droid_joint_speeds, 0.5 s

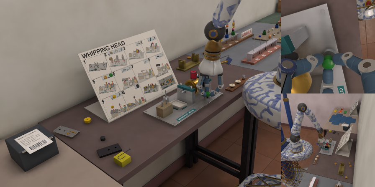R joints -61 18 -27 140 13 20 -111, 324 173 45, 11 0 -99, -70 71 -7, 17, tips 0 -17 146, 15 8 146, -15 8 146. Torso joints 502. Base. Camera -257 1056 581, 66 -60 -45, -70 -71 -9

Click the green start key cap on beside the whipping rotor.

[0.07, 0.06, 0.08, 0.01, 0.06, -0.07, -0.05, 0.98, 0.000, 0.000, 0.000, 0.000, 0.000, 0.000, 0.000, 0.000, 0.000, 0.000, 0.000, 0.000, 0.000]
